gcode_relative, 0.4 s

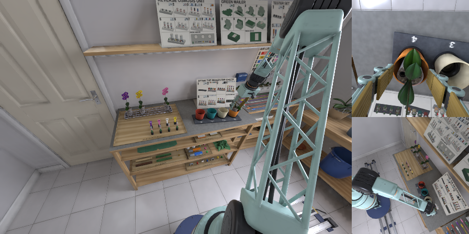R 784 -559 118, 26 -3 -96, 12 99 1, 78. Camera 62 190 744, 74 -18 -65, -24 -97 0

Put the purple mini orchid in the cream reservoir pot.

G91 G1 X-6.5 Y4.6 Z30.2
